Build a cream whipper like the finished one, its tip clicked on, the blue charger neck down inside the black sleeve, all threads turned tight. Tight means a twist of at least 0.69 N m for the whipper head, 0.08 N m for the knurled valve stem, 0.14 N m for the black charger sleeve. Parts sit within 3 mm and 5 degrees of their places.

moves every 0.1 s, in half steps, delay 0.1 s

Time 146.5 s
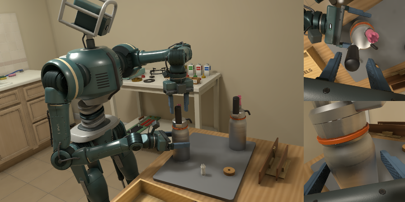C519 R523637501594518528528500404100e397635479 L519601491500600500597500526050e532552565

R456492487 L500452508498482498500
R444486483 L498452518496458498500
R430474479 L498462520492436498500
R418460475 L500476518490420498500
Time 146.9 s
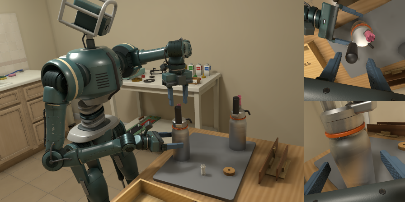C519 R514635499594517529529500404100e388633475 L518592493501600498592500540050e533547568

R420454475 L502486516488412500500
R430452477 L502488516486410502500
R448460483 L500488516484410504500
R464472489 L500490516482408506500
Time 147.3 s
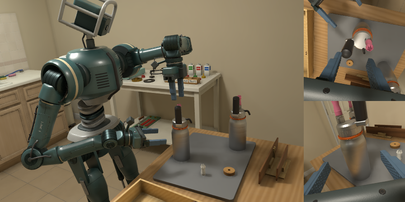C519 R497626493594517529529500404100e371626470 L519588497506599489550506586050e534545575

R482484494 L502492516482410508500
L502492518480410510500
L500492518478410512500
L500492520478412514500
